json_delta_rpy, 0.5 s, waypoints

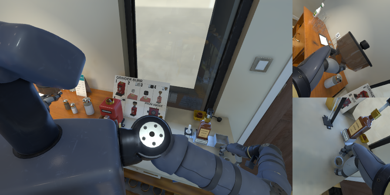R 138 -691 38, 0 0 -100, 94 33 0, 55, tips 15 12 124, 24 82 126, 7 82 125, -10 40 66, -22 39 60. L 589 172 303, 75 -66 -4, -66 -75 4, 18, tips 18 -38 124, 24 -80 129, 3 -63 127, -13 -113 120, -31 -111 98. Base. Camera -162 -162 763, 78 -18 -59, -23 -97 0

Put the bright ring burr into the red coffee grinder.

{"right": {"position": {"x": -0.4, "y": 0.3, "z": -7.0}, "rotation": {"roll": -0.1, "pitch": 0.0, "yaw": 0.0}, "grip": 0.58, "thumb": {"thumb_x": 0.1, "thumb_y": -0.3, "thumb_z": 0.0}, "index": {"index_x": 0.0, "index_y": 0.2, "index_z": 0.0}, "middle": {"middle_x": 0.2, "middle_y": 0.2, "middle_z": 0.0}, "little": {"little_x": 0.2, "little_y": 0.0, "little_z": 0.1}}, "left": {"position": {"x": -0.3, "y": 0.3, "z": 0.5}, "grip": 0.03, "thumb": {"thumb_x": 2.8, "thumb_y": -18.5, "thumb_z": -6.3}, "index": {"index_x": -1.4, "index_y": 11.2, "index_z": -0.6}, "middle": {"middle_x": 0.3, "middle_y": 4.3, "middle_z": -1.1}, "ring": {"ring_x": 0.0, "ring_y": -0.2, "ring_z": 0.0}, "little": {"little_x": -0.3, "little_y": -1.2, "little_z": -1.0}}}
